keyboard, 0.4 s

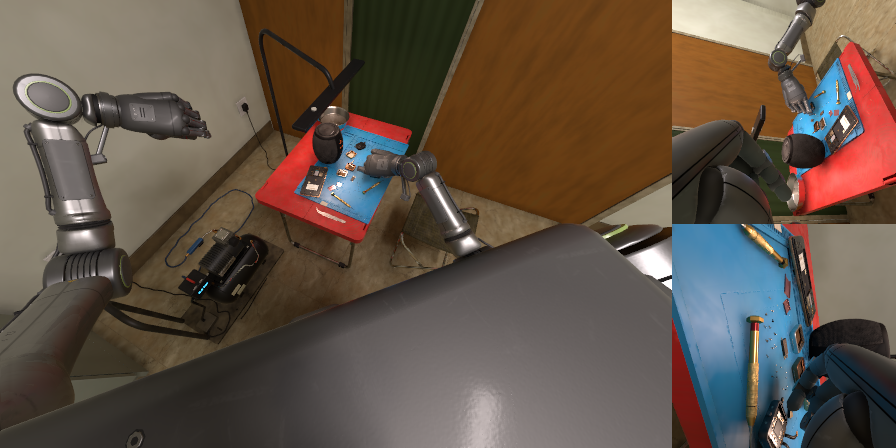R 157 640 632, 14 74 65, -98 1 21, 26, tips 20 25 128, 20 86 129, 8 52 88, -12 47 77, -25 47 70. L -370 391 517, 10 75 65, -99 11 3, 11, tips 18 -35 148, 18 -77 150, 7 -52 88, -12 -48 78, -26 -46 71. Camera 654, 0 85 52, 100 0 0

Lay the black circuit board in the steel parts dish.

R> d1 r13 w1 ring 0 1 1 little 0 -1 0
